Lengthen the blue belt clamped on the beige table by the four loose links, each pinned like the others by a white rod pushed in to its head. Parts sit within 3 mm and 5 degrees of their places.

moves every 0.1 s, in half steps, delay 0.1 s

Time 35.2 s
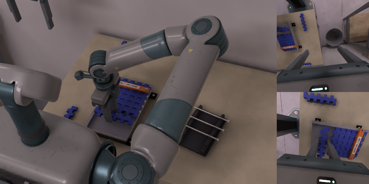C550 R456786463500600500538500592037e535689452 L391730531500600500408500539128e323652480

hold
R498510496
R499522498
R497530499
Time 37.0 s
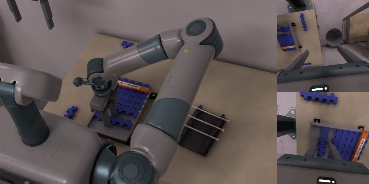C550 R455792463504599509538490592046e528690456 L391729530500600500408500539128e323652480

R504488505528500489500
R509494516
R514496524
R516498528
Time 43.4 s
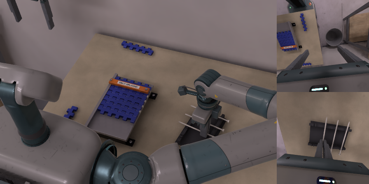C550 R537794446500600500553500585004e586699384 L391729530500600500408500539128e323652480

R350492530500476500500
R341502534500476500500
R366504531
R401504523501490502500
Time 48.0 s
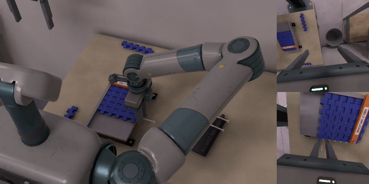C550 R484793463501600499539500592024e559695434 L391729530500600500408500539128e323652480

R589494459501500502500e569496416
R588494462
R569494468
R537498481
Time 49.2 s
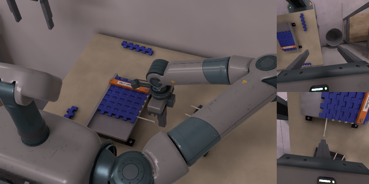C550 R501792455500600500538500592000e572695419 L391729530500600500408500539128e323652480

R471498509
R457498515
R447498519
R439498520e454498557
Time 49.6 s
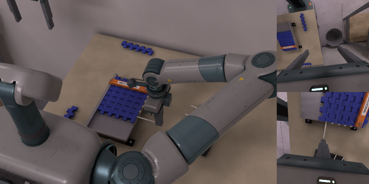C550 R497792458500600499538500592000e567695425 L391729530500600500408500539128e323652480

R438498523e453494556
R440498522
R447498519
R460500514
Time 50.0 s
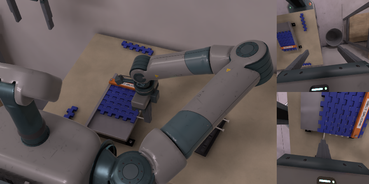C550 R486792462500600499538500592000e559694435 L391729530500600500408500539128e323652480

R473500509
hold
hold
hold
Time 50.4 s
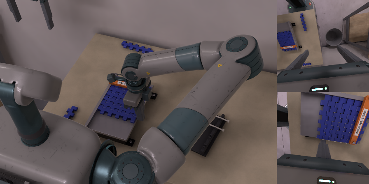C550 R482792463501600499539500592000e556694437 L391729530500600500408500539128e323652480

hold
R510490494
R524480490
R530454499503500501500
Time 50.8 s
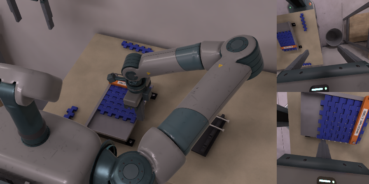C550 R483791463500600499538500592000e558694436 L391730530500600500408500539128e323652480

R521434520504500500500
R506438569509502496500e486462503
R497456616513502495500e459474532
R492480650517504493500e445490550
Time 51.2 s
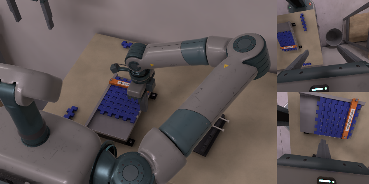C550 R486781472502600504539496592000e557688435 L391729530500600500408500539128e323652480

R492492661517504493500e440500555
R493498663519504492500
R493498663519502492500
R493498663520502492500
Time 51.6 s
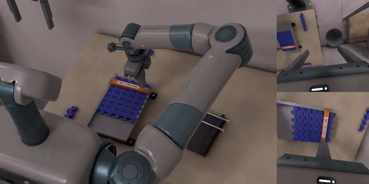C550 R485781501506599513541486590000e546688444 L391730531500600500408500539128e323652480

R493498663520502492500
R493498663520504492500
R493498663520504492500
R493496663520504492500e404534556
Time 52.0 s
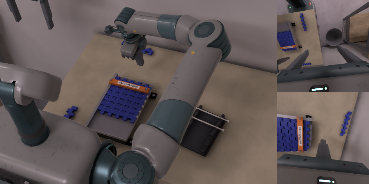C550 R483780529511597522541475588000e533693454 L391729530500600500408500539128e323652480

R493496663522502491500e393536556
R494496660522502491500
R494502656520502492500
R494528634519502492500
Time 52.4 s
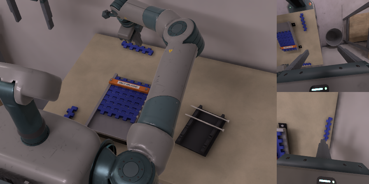C550 R482780557516594531541465584000e515700463 L391729530500600500408500539128e323652480

R495558605515502494500
R498576564
R501570530507500497500
R503546507
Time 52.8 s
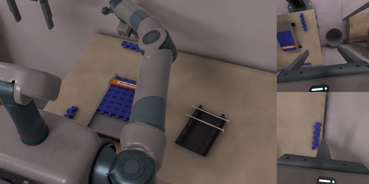C550 R482792572519591536541459581000e500713468 L391730531500600500408500539128e323652480

hold
hold
R500500496
hold
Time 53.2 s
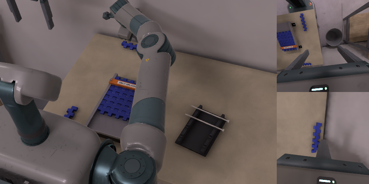C550 R482794572519591537541458581000e500715468 L391729530500600500408500539128e323652480

R501502497
R507514508
R513530516
R515540516
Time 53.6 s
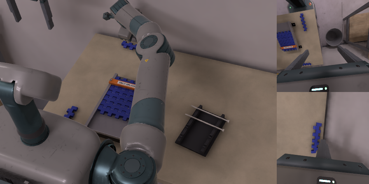C550 R483796573519591537541458581000e497718468 L391729530500600500408500539128e323652480

R509540507
R501526493502500499500
R492512480
R486500465
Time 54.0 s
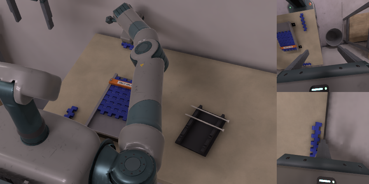C550 R483802574519591537541458581000e496722468 L391730530500600500408500539128e323652480

R482496456
R478496446
R474498441
R473498438
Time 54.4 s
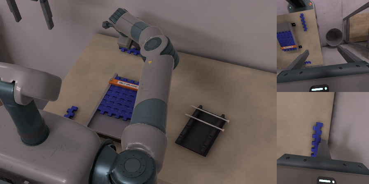C550 R479802566519590538541457581000e504716467 L391729530500600500408500539128e323652480

R473498438
R474496441
R476498447
R485498463
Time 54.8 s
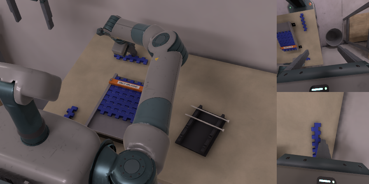C550 R474802556519590538541457581000e510712466 L391729530500600500408500539128e323652480

hold
hold
hold
R503474501
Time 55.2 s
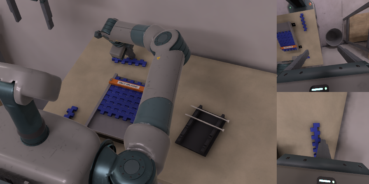C550 R474802554519591538541458581000e510711466 L391729530500600500408500539128e323652480

R501452502496500502540
R492444490477500512540
R474456474453500521540
R466474464440500529530
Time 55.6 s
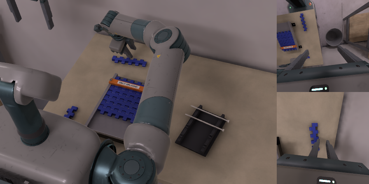C550 R472795553514595527543469585040e509709466 L391729530500600500408500539128e323652480

R462490466445500529500
R473498472461500520500
R485500480479500511500
hold
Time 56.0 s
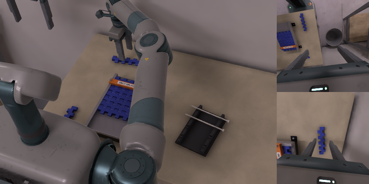C550 R467794549500600500545500589058e496715469 L391730531500600500408500539128e323652480

hold
hold
hold
R501498497
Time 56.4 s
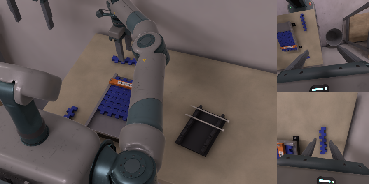C550 R467794549500600500545500589058e495715469 L391729530500600500408500539128e323652480

R501500497500498500500
R505508496500488500500
R506518493501478502500
R508524493503470501500
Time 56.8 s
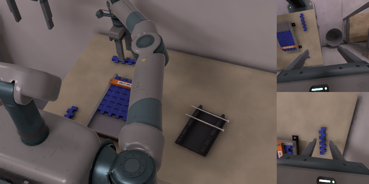C550 R467796549500600500538500593058e495716469 L391729530500600500408500539128e323652480

R509528494502470499500
R507530495500478500500
R500532496
R500528496
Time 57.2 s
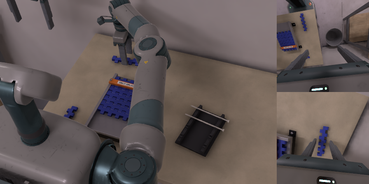C550 R468801549500600500526500596058e496720469 L391729530500600500408500539128e323652480

R500522496
hold
hold
hold
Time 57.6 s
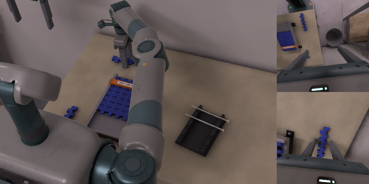C550 R468804549500600500526500596058e495722468 L391729530500600500408500539128e323652480

R502498495502500499460
R502498495502500499460
R502498495500500500460
R500496496500500500490
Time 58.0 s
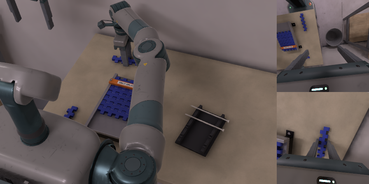C550 R468804549500600500526500596037e496721468 L391729530500600500408500539128e323652480

R500496496500500500490
R500496496500500500490
hold
hold
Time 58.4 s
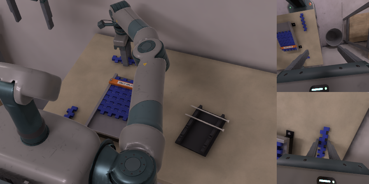C550 R468804549500600500526500596037e495722468 L391729530500600500408500539128e323652480

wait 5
R501496493
hold
hold
hold
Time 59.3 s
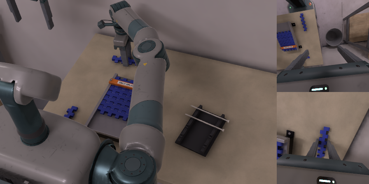C550 R468804548500600500526500596037e496721468 L391729530500600500408500539128e323652480

R502492495
R500472496
R500444496
R501400491
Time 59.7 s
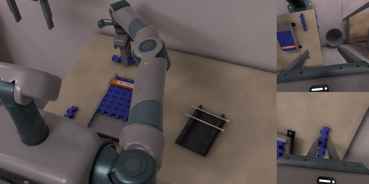C550 R468800548500600500526500596037e497719468 L391730530500600500408500539128e323652480

R499374481
R495388455500502500500
R491428426
R490466405498504501500e583452477
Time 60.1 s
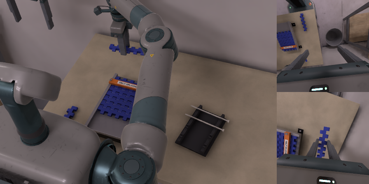C550 R467782543501600501527499596037e506706466 L391729530500600500408500539128e323652480

R487480389499504503500
R483490369498506501500
R480496349498506501500
R476498335496506502500
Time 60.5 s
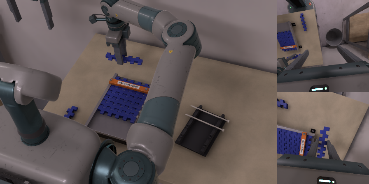C550 R464780522501600502530498595037e522698460 L391729530500600500408500539128e323652480

R476498329496506502500
R475500327496508502500
R477500326496508502500e543470472
R477500326496508502500
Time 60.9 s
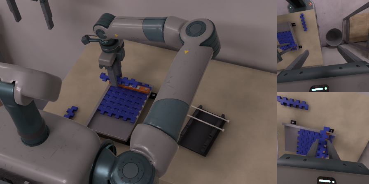C550 R460780493501600501534498594037e533692454 L391729530500600500408500539128e323652480

R476502324496506502500
R475506327498506501500
R480518349498506501500
R486534391e494510507
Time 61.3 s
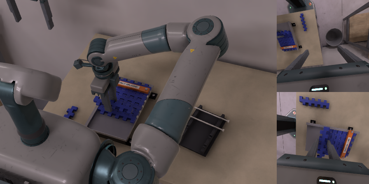C550 R455781465500600502537498593037e535688452 L391729530500600500408500539128e323652480

R492538437
R497528471
R497512488
hold
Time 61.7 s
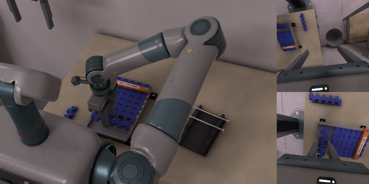C550 R454786457500600500538500592037e534690453 L391730531500600500408500539128e323652480

hold
hold
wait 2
R500500500
R501500502
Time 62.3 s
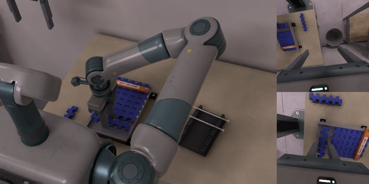C550 R454786457500600500538500592037e534691453 L391729530500600500408500539128e323652480

hold
hold
hold
R498512496
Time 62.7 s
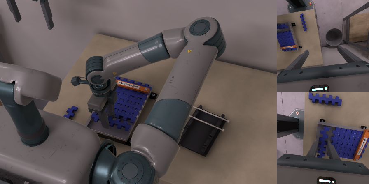C550 R454786457500600500538500592037e534691453 L391729530500600500408500539128e323652480

R497524497
R497530497
R496526500
R496518500
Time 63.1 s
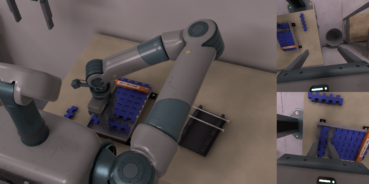C550 R453791457500600500538500592037e533694455 L391729530500600500408500539128e323652480

R494510500
hold
R497500499500500500510
R497500499500500500509
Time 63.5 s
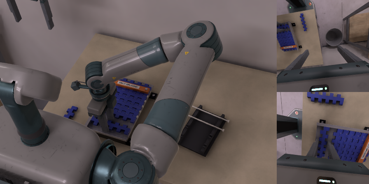C550 R453792458500600500538500592047e532695455 L391729530500600500408500539128e323652480

R499500498
hold
hold
hold
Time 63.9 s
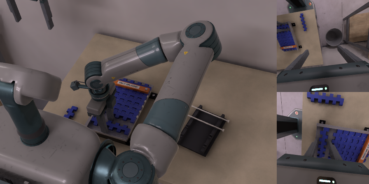C550 R452792458500600500538500592046e532696456 L391729530500600500408500539128e323652480

hold
R501494497513500495500
R501490497528500489500
R500486496537500485500
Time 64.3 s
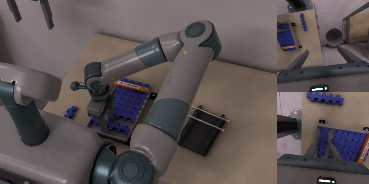C550 R453792458503600506538493592046e529694456 L391729530500600500408500539128e323652480

R498486496539500484500e435468522
R502488506529500491500e455476512
R507494517
R512498525
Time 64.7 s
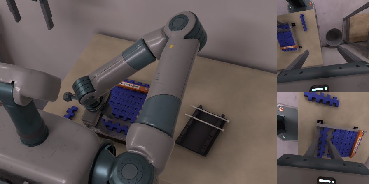C550 R453790459510597524537474589046e521689459 L391729530500600500408500539128e323652480

R516498528
R513498527
R509498522
R508498519
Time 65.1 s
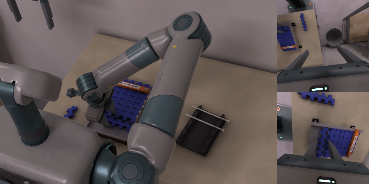C550 R455790464510597524537474589046e524689458 L391729530500600500408500539128e323652480

R507498517
R506498510
hold
hold
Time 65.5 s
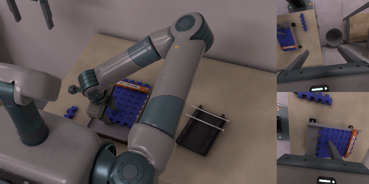C550 R456790466510597524537474589046e525689457 L391729530500600500408500539128e323652480

hold
R500498494
R499492487
R498476486494500502500
R507458486489500505479
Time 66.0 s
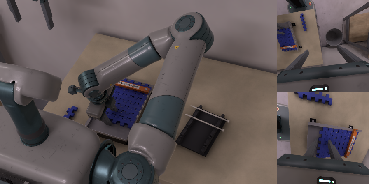C550 R455789465509597523537475589046e525688457 L391730530500600500408500539128e323652480

R553456487485504506500e577468451
R606468485485506506500e624478422
R648486483487508505500e653492397
R663498481487508505500
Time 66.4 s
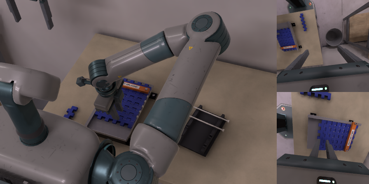C550 R469783463506599515540484590025e543684445 L391730530500600500408500539128e323652480

R667504482489510505500
R666504482491510504500e638522362
R666504484493510503500e621522356
R666504484493508503500e605520354
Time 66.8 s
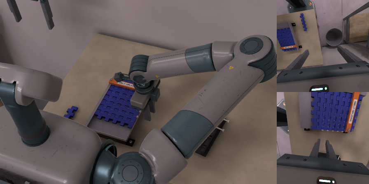C550 R498784460504600509546491588025e568687421 L391729530500600500408500539128e322652480

R668504484491510504500e588524356
R668506484490510502500e574526364
R666510484490510502500e557532380
R658514485492508501500e545532393
